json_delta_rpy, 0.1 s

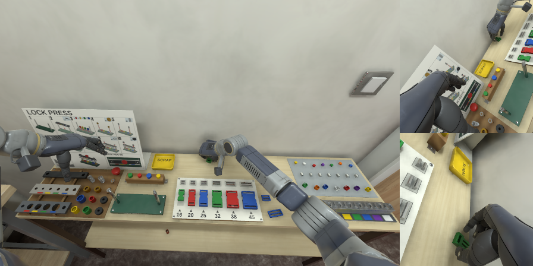R 611 -16 827, 28 -12 -95, 38 92 0, 18, tips 15 23 124, 15 70 126, 7 43 75, -9 40 66, -21 39 59. L 408 367 1044, 0 0 -100, -87 50 0, 96, tips 15 12 123, 21 -106 124, 4 -106 125, -13 -107 122, -28 -104 102. Base. Camera 115 5 1481, 71 3 -70, 5 -100 0

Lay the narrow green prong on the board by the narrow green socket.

{"right": {"position": {"x": 0.1, "y": 0.0, "z": -3.3}}}
